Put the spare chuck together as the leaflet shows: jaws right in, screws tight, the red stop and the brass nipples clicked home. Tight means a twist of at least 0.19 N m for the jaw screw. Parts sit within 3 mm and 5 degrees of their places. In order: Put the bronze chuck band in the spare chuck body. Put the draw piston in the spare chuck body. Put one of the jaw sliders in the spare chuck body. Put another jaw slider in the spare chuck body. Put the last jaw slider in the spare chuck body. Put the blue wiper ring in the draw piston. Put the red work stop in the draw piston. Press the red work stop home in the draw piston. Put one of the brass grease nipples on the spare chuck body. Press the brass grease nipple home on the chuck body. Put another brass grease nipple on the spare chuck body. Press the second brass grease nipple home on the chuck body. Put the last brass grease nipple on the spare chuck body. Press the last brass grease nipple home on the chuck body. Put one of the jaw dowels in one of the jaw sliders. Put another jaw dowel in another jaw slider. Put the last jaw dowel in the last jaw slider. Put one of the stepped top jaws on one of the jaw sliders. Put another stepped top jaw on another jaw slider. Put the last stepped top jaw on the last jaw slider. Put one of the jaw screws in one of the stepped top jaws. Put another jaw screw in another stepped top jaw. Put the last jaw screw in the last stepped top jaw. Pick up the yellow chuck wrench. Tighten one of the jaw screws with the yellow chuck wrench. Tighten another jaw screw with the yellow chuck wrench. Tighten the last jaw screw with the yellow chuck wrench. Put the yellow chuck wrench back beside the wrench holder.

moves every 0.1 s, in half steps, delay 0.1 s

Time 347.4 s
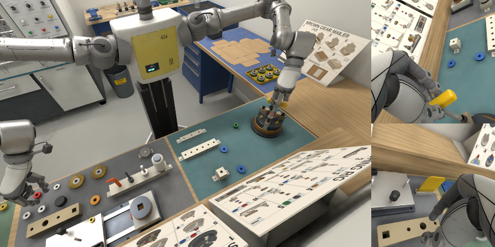C549 R366643299501600500471500404010t516533635i517571636m507547581r489543571e324553385 L589629386506600496551500586009t516465634i527440636m507439635r489453560e603567495

Lt507448469
L499498503t507448469
Lt507448469
Lt507448469
L499500503498502501500t507448469
L497502503t507448469
L499506503t507448469
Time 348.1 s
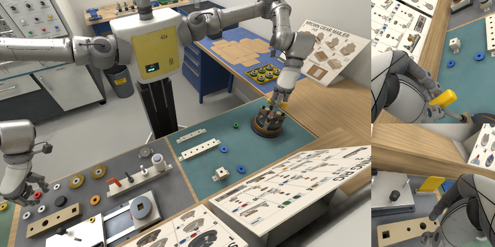C549 R366643299501600500471500404010t516533635i517571636m507547581r489543571e324553385 L589630385506600496551501586009t516465634i527440636m507439635r489453560e603567495

L499510503t507448469
L499512503t507448469
L500510504t507448469
L501506504t507448469
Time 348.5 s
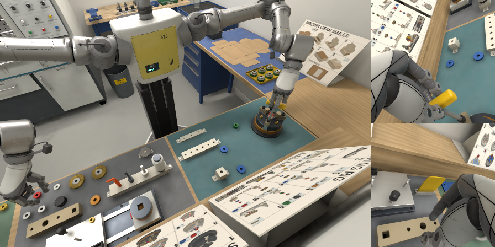C549 R366642299501600500471500404010t516533635i517571636m507547581r489543571e324553385 L588632386506600496552501586009t516465634i527440636m507439635r489453560e603568495

Lt507448469
L499500503t507448469
Lt507448469
Lt504463483i494519491m499516491
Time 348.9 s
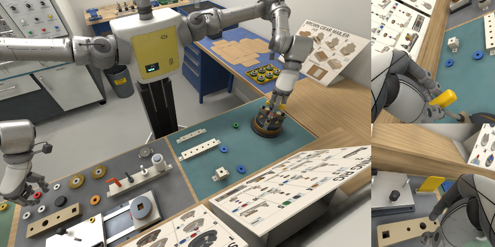C549 R366642299501600500471500404010t516533635i517571636m507547581r489543571e324553385 L588633386506600495552501586009t516465634i527440636m507439635r489453560e603568495

Lt501491497i499505498m500504498
Lt500501500i502500500m500499500
L501500502i503500500
Lt500500499i501499500
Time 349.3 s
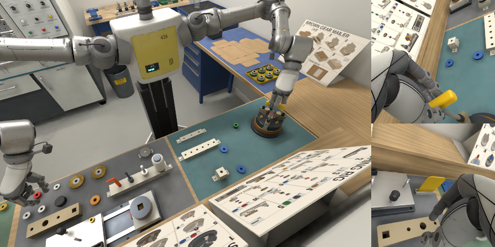C549 R366643299501600500471500404010t516533635i517571636m507547581r489543571e324553385 L588633386506600495552501586013t516468634i526439636m507438635r489453560e603568495

Lt500500499i501499500m500499500
Lt500502500i501496500m500497500
Lt499504500i500492499m500492500r500502504
Lt499506500i499490499m500490500r500503507
Lt499507500i499489500m500490500r500503507
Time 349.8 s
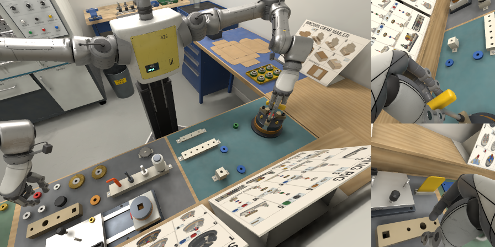C549 R366643299501600500471500404010t516533635i517571636m507547581r489543571e324553385 L588633386506600495552501586020t515470634i527434636m507434635r489454561e603569495

Lt499507500i499490500m500490500r500501506
Lt499508500i500490500m500490500
Lt498510500i500490500m500490500r500500502
Lt498510500i500490500m500490500r500500501
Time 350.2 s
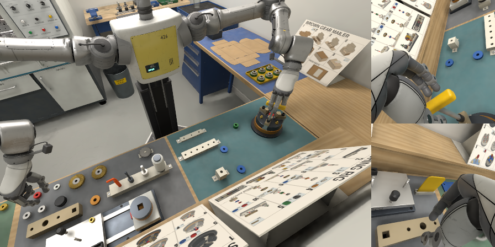C549 R366643299501600500471500404010t516533635i517571636m507547581r489543571e324553385 L588633386506600495552501586042t514479634i526420636m507420635r489456570e603569495

Lt498511500i500490500m500489500r500500501
Lt498510500i500489500m500489500
Lt499508500i500491500m500491500
hold
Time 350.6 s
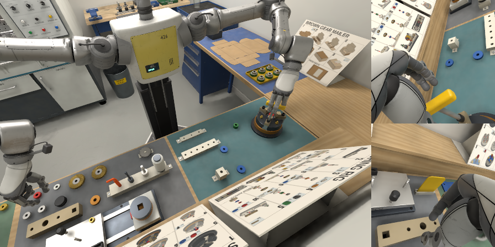C549 R366643299501600500471500404010t516533635i517571636m507547581r489543571e324553385 L588633386506600495552501586066t512491634i526409636m507408635r489456571e603569495

hold
hold
L501500502
L504498499
L510498494503500501500
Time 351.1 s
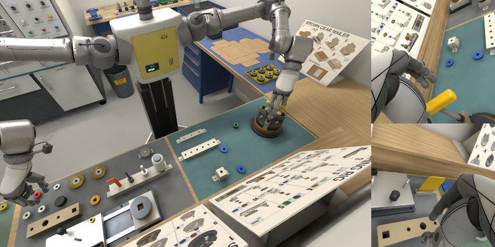C549 R366643299501600500471500404010t516533635i517571636m507547581r489543571e324553385 L589633386506600495552501586079t511497634i526402636m507401635r489456571e603569495

L520496486504500505500
L527496481505500507500
L529496480505500507500
L524498480506500504500
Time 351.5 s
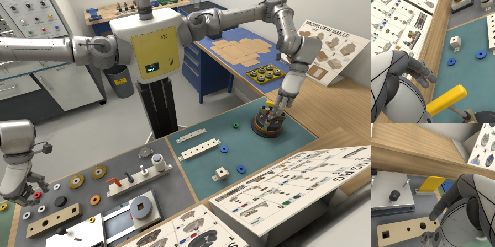C549 R366643299501600500471500404010t516533635i517571636m507547581r489543571e324553385 L593632382502600498552500586079t511497634i526402636m507401635r489456571e603570491

L510498475503498503500
L492498469
L477498462500496500500
L462498461499494498500
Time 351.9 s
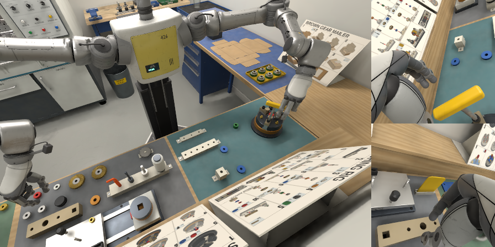C549 R366642299501600500471500404010t516533635i517571636m507547581r489543571e324553385 L594632376500600501551500586079t511497634i526402636m507401635r489456571e604573484

L446498469499494498500e499500470
L436500488498494501500e499494485
L438500511498492501500
L448498533498492501500
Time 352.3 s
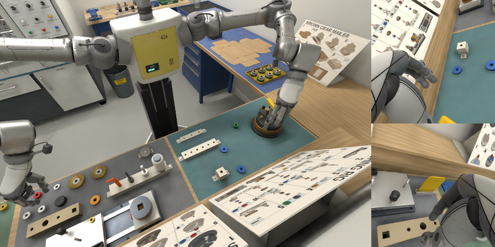C549 R366643299501600500471500404010t516533635i517571636m507547581r489543571e324553385 L583633371500600501547499588080t511498634i526402636m507401635r489456571e604573479

L468498551500492500500t500498500
L489500560500492500500
L517500556500492500500
L538500543501494502500
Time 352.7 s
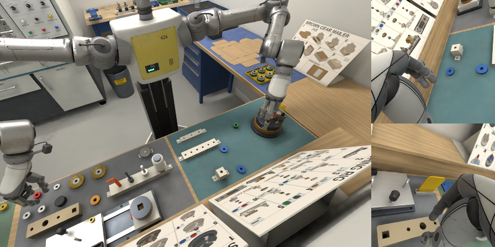C549 R365643299501600500471500404010t516533635i517571636m507547581r489543571e324553385 L577632380501600500542499591078t511495634i526402636m507401635r489456571e604570487

L555500522501494502500t500502500
L561500498500494500500t500502499
L558500473500492500500
L545500455500492500500
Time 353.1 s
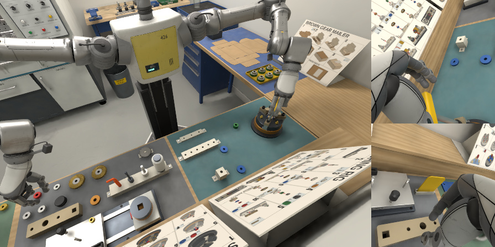C549 R366642299501600500471500404010t516533635i517571636m507547581r489543571e324553385 L588633383500600500537500593079t511496634i526402636m507401635r489456571e603569493

L525498441500494500500t500501500
L502498437499494498500
L477498440499492498500e501508440
L458498456499492498500e499504453
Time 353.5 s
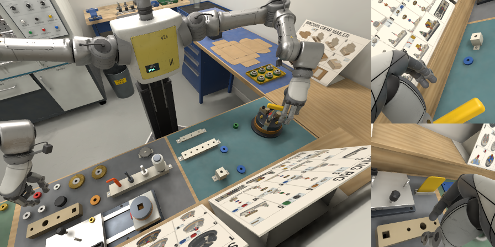C549 R366643299501600500471500404010t516533635i517571636m507547581r489543571e324553385 L592633371500600501533499595080t511498633i526402636m507401635r489456571e604573483

L443498479497492499500
L439500504497492499500t500499501
L447500529497494499500
L462498547500494500500t500498501
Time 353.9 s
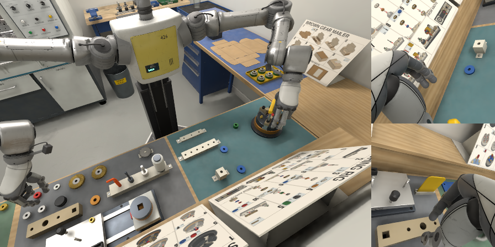C549 R366643299501600500471500404010t516533635i517571636m507547581r489543571e324553385 L581633367501600500527500596080t511498634i526402636m507401635r489456571e604573478

L484500560500494500500
L507500564500492500500
L532500556501492502500
L551498543501492502500t500501499
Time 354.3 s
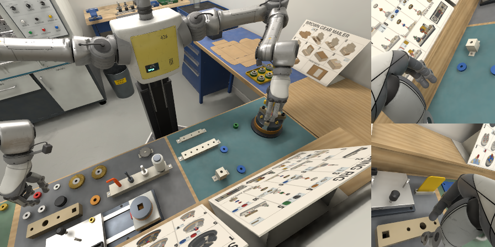C549 R365643299501600500471500404010t516533635i517571636m507547581r489543571e324553385 L579633379501600500522500598078t511495635i526402636m507401635r489456571e604571487

L563500519500494500500t500502499
L564500495500494500500
L556500468500492500500
L542498452500492500500
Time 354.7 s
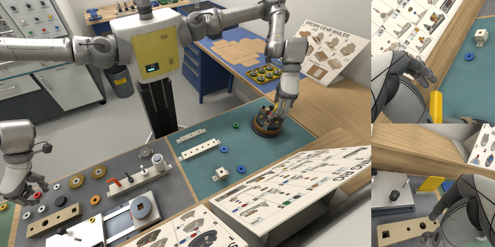C549 R365642299501600500471500404010t516533635i517571636m507547581r489543571e324553385 L590633381501600500518500598079t511496634i526402636m507401635r489456571e603569493

L517498442500494500500e504512438
L492498441500494500500e502512439
L468498450499492498500
L451500467499492498500
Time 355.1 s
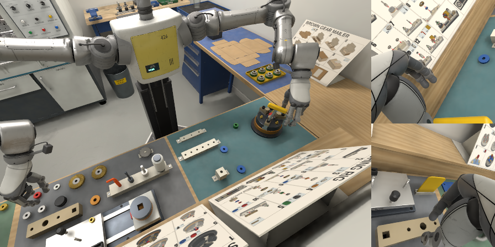C549 R366643299501600500471500404010t516533635i517571636m507547581r489543571e324553385 L594633369499600501513499599080t511498634i526402636m507401635r489456571e604572482

L441500490499492498500
L441498514497492499500t500499500
L452498537498494501500
L470500556500494500500t500499500
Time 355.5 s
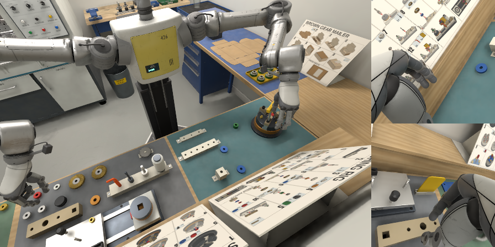C549 R366643299501600500471500404010t516533635i517571636m507547581r489543571e324553385 L582633367501600500507500600080t511497634i526402636m507401635r489456571e604574478

L496500563500492500500
L520500563500492500500
L543500550501494502500
L557500532501494502500
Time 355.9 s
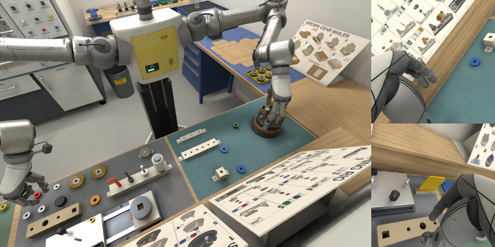C549 R365643299501600500471500404010t516533635i517571636m507547581r489543571e324553385 L583633379501600500502500600078t511496634i526402636m507401635r489456571e604572489

L565500507500494500500
L560500484500492500500
L550500462500492500500t500501501
L531498447500492500500
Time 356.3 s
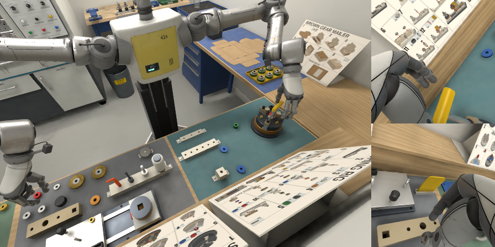C549 R366642299501600500471500404010t516533635i517571636m507547581r489543571e324553385 L595634379500600500496500600079t511497634i526402636m507401635r489456571e603570493

L505498440499494498500e504514438
L480498443499494498500t500499500
L458498458499492498500
L447498478499492498500
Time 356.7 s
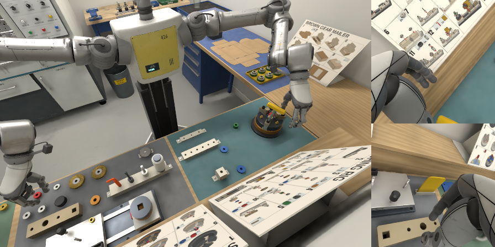C549 R366643299501600500471500404010t516533635i517571636m507547581r489543571e324553385 L595634367500600501492499600080t511498634i526402636m507401635r489456571e604573482

L441498503499492498500
L445498525498494501500t500499500
L461500549498494501500
L480500561500492500500t500499499
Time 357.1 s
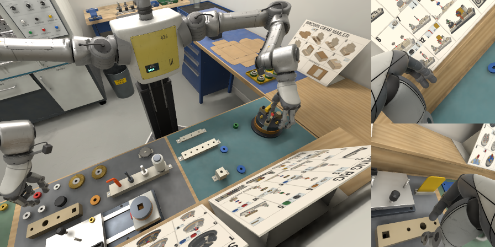C549 R366643299501600500471500404010t516533635i517571636m507547581r489543571e324553385 L584633368501600500487500599079t511496634i526402636m507401635r489456571e604575479

L505500564500492500500
L529500560501494502500
L551500543501494502500t500502500
L562500523501494502500t500502500
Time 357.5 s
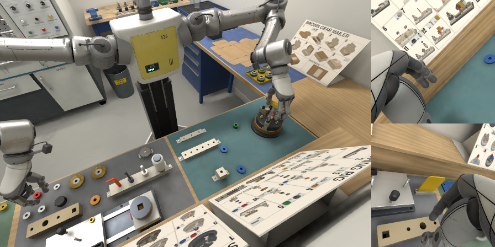C549 R365643299501600500471500404010t516533635i517571636m507547581r489543571e324553385 L586634380501600500482500598077t511495633i526402636m507401635r489456571e604573490

L562500500500494500500t500502500
L553498486500494500500t500502500
L535498478500494500500
L520498484
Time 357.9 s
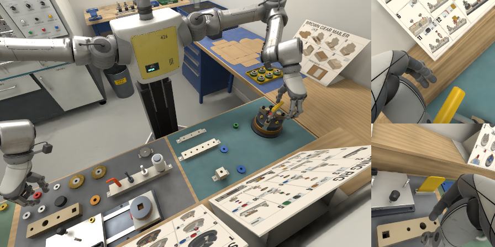C549 R366643299501600500471500404010t516533635i517571636m507547581r489543571e324553385 L598634380500600500477500597080t511497633i526402636m507401635r489456571e603571493

L506498504
L492498524
L476498533t500499501
L464498529t501496501i500502500m500502500
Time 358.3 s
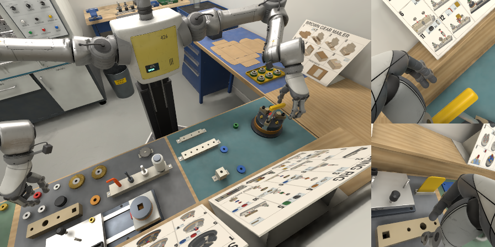C549 R366643299501600500471500404010t516533635i517571636m507547581r489543571e324553385 L599634380500600500476500597080t511498633i526402636m507401635r489456571e603572493

L458500525t501493500i500505500m500506500e497490510
L463498521t502490500i500508500m500509500
L479498512t502491500i500510500m500510500
L492500507t502490500i500510500m500510500
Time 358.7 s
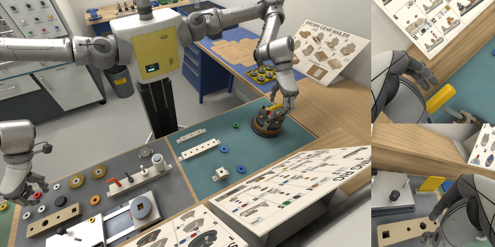C549 R366643299501600500471500404010t516533635i517571636m507547581r489543571e324553385 L591634385500600500476500597064t512489634i526408636m507409635r489456571e603569497

Lt502490500i500510500m500511500
Lt500498500i500505500m500505500
Lt500498500i500506500m500505500
Lt500497500i500506500m500505500
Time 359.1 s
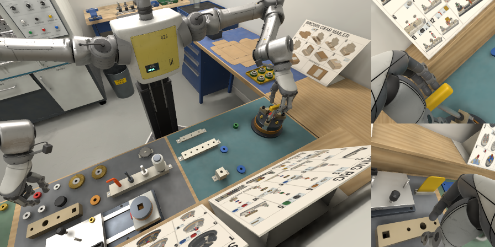C549 R366642299501600500471500404010t516533635i517571636m507547581r489543571e324553385 L590634385500600500476500597045t513481634i526419636m507419636r489456571e603569497

Li500506500m500505500
Lt501496500i500506500m500505500
Lt501496500i500506500m500505500
Lt501496500i500506500m500505500
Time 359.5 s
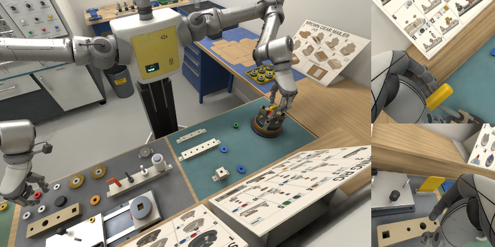C549 R366643299501600500471500404010t516533635i517571636m507547581r489543571e324553385 L590634385500600500476500597035t514477634i526426636m507425636r489456571e603569497

Lt501495500i500506500m500506500
Lt501495500i500506500m500506500
Lt501495500i500506500m500506500
Lt501495500i500507500m500506500
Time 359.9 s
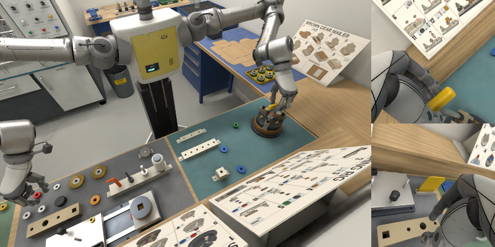C549 R366643299501600500471500404010t516533635i517571636m507547581r489543571e324553385 L590634385500600500476500597022t515471634i526434636m507433636r489456571e603569497

Lt501495500i500507500m500506500
Lt500501500i499502499m500506500
Lm500506500
Lt501493499i499506499m500502499
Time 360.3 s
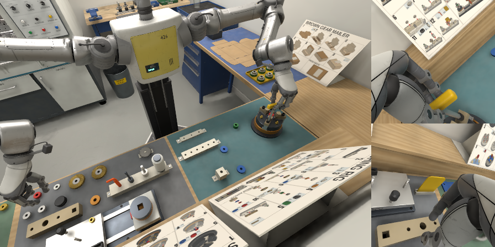C549 R366643299501600500471500404010t516533635i517571636m507547581r489543571e324553385 L590634385500600500476500597014t515470635i526439636m507440636r489456571e603569497

Lt504470490i497516495m499510494r500500498
Lt506453478i495524489m498518488r500500497
Lt508446469i493528485m498524484r500500497
Lt508448469i493529484r500500497
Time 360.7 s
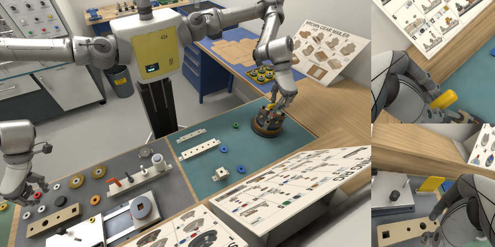C549 R366643299501600500471500404010t516533635i517571636m507547581r489543571e324553385 L590634385500600500476500597010t516467634i525441636m507441635r489456569e603569497

Lt508447469i493530484m497525484r500500497
Lt508448469r500500497
Lt508448469r500499497
Lt508448469r500499497
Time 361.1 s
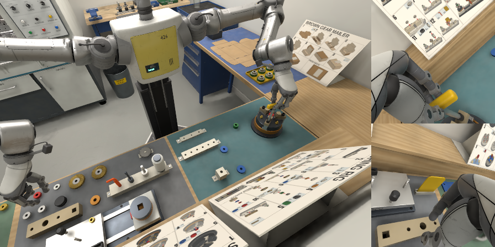C549 R366643299501600500471500404010t516533635i517571636m507547581r489543571e324553385 L590634385500600500476500597009t516467634i526441636m507441635r489456565e603569497

Lt508448469r500499497
Lt508448469
Lt508448469r500499498
L501500504t508448469
Lt508448469r500499499
Lt508448469
